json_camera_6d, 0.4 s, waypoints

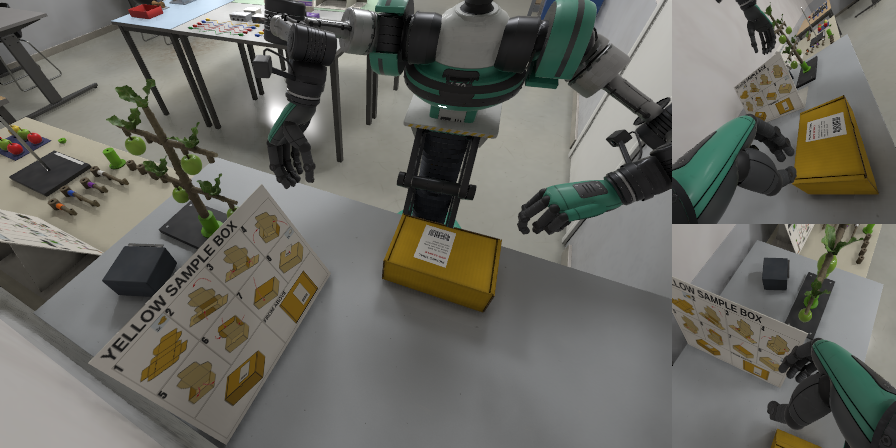R -72 -86 598, 28 93 22, -77 8 64, 42, tips 15 19 124, 21 75 125, 4 75 125, -12 75 121, -28 78 109. L 388 5 624, -20 64 74, 98 15 14, 12, tips 15 -33 124, 24 -61 125, 7 -61 125, -10 -40 66, -22 -39 60. Base. Camera 1497, -6 -66 -75
{"right": {"position": [-0.072, -0.086, 0.598], "rotation": [-0.575, 0.347, -0.740, -0.768, 0.082, 0.635], "gripper": 0.042, "thumb": [0.015, 0.019, 0.124], "index": [0.021, 0.075, 0.125], "middle": [0.004, 0.075, 0.125], "ring": [-0.012, 0.075, 0.121], "little": [-0.028, 0.078, 0.109]}, "left": {"position": [0.388, 0.005, 0.624], "rotation": [0.021, -0.754, 0.656, 0.979, 0.148, 0.139], "gripper": 0.012, "thumb": [0.015, -0.033, 0.124], "index": [0.024, -0.061, 0.125], "middle": [0.007, -0.061, 0.125], "ring": [-0.010, -0.040, 0.066], "little": [-0.022, -0.039, 0.060]}, "base": [0.000, 0.000, 0.000]}

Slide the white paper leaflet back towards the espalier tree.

{"right": {"position": [-0.071, -0.086, 0.598], "rotation": [-0.575, 0.347, -0.741, -0.769, 0.082, 0.634], "gripper": 0.042, "thumb": [0.015, 0.018, 0.124], "index": [0.021, 0.075, 0.125], "middle": [0.004, 0.075, 0.125], "ring": [-0.012, 0.075, 0.121], "little": [-0.028, 0.078, 0.109]}, "left": {"position": [0.389, 0.006, 0.624], "rotation": [0.021, -0.755, 0.655, 0.979, 0.148, 0.140], "gripper": 0.012, "thumb": [0.015, -0.034, 0.124], "index": [0.024, -0.061, 0.125], "middle": [0.006, -0.061, 0.126], "ring": [-0.010, -0.040, 0.066], "little": [-0.022, -0.039, 0.060]}, "base": [0.056, -0.043, 0.039]}
